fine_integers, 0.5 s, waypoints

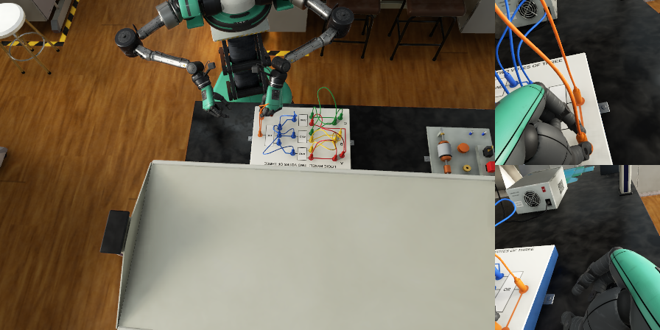R 545 -134 113, 33 66 -67, 90 -43 1, 12, tips 15 27 124, 15 66 125, 6 43 74, -10 40 66, -22 39 60. L 565 6 83, -5 -43 -90, -100 7 2, 1, tips 16 -34 124, 16 -56 125, 7 -45 63, -10 -43 56, -22 -42 51. Base. Camera 1360 -93 1396, -40 0 -92, 18 98 -8
54482,-13411,11276,-21480,-13540,-9583,1211,1526,2750,12381,1514,6625,12545,600,4297,7409,-983,4039,6607,-2174,3911,5983,56492,575,8280,18952,-20301,4071,133,1564,-3433,12361,1600,-5627,12544,671,-4505,6258,-1034,-4302,5620,-2189,-4165,5095,0,0,0

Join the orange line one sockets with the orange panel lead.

54552,-13459,11295,-21480,-13539,-9583,1228,1512,2762,12380,1498,6666,12467,576,4334,7373,-990,4064,6557,-2156,3912,5995,56492,575,7480,18954,-20303,4079,58,1642,-5015,11791,1881,-4015,11904,668,-4502,6241,-1069,-4254,5571,-2128,-4104,5089,2,11,7
